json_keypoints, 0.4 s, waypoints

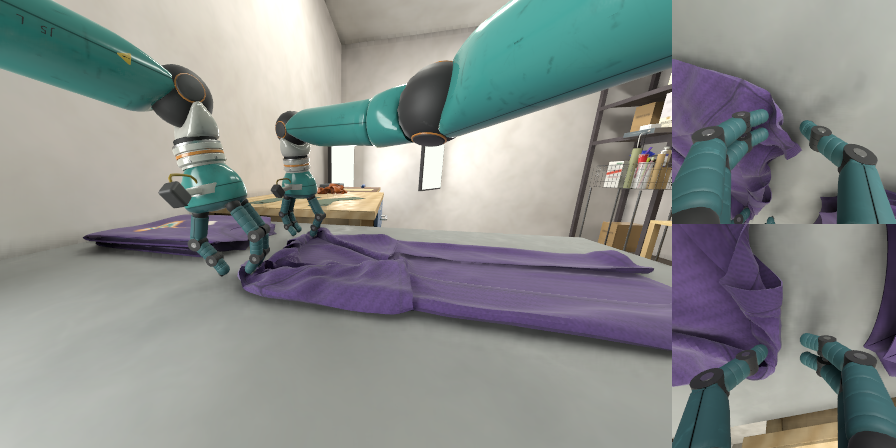R 712 -210 31, 13 -12 -98, 80 60 3, 35, tips 0 -27 146, 12 26 147, -12 26 147. L 538 -47 32, -6 -20 -98, 52 83 -20, 34, tips 0 26 146, 12 -25 147, -12 -25 147. Base. Head -26 12. Camera 179 -41 163, 88 -43 -21, -44 -90 0
{"right": {"points": [696.5, -195.8, 148.9, 690.5, -227.2, 30.0, 734.4, -193.8, 31.8], "thumb": [0.0, -26.7, 145.7], "index": [11.5, 25.6, 146.8], "middle": [-11.5, 25.6, 146.6]}, "left": {"points": [545.2, -22.9, 149.8, 552.3, -24.3, 27.0, 524.0, -69.4, 37.9], "thumb": [0.0, 26.4, 145.9], "index": [11.5, -25.1, 146.8], "middle": [-11.5, -25.1, 146.9]}, "base": [0.0, 0.0, 0.000], "head": [-0.453, 0.209]}

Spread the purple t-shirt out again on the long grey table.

{"right": {"points": [686.6, -205.4, 198.1, 672.9, -237.3, 78.6, 727.7, -200.8, 80.7], "thumb": [0.0, -32.4, 145.7], "index": [11.5, 31.1, 146.8], "middle": [-11.5, 31.2, 146.6]}, "left": {"points": [541.5, -25.9, 200.7, 554.7, -18.9, 76.7, 516.7, -75.9, 89.0], "thumb": [0.0, 34.0, 145.9], "index": [11.5, -32.7, 146.7], "middle": [-11.5, -32.8, 146.9]}, "base": [-0.2, -0.2, 0.000]}
